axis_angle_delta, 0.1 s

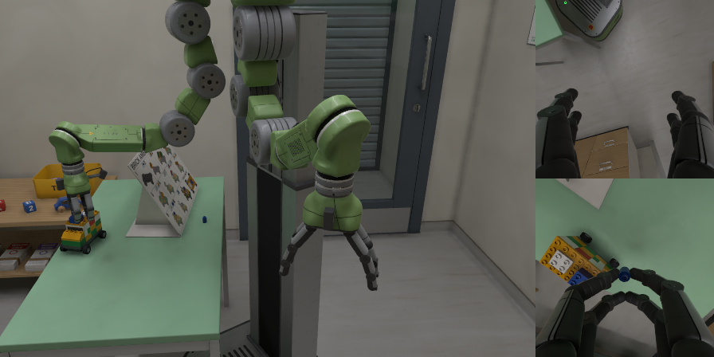R 431 -282 867, -1 0 -100, -2 100 0, 11, tips 19 -13 146, 18 13 147, -18 7 143, -18 -6 144. L 179 555 1066, 0 0 -100, -65 76 0, 126, tips 18 74 147, 18 -74 147, -18 -74 147, -18 74 147. Base. Camera 611 1027 1507, -50 -77 -40, -84 55 0

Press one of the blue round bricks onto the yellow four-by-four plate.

right position: -0.3 -3.4 0.2; rotation: 0.00 0.00 -1.00 18.0; gripper: 0.0; thumb: 0.0 0.8 -0.4; index: 0.0 -1.4 -0.5; middle: 0.0 -0.6 -0.3; ring: 0.0 0.5 -0.3
left position: 0.0 0.0 0.0
base: 0.0 0.0 0.0
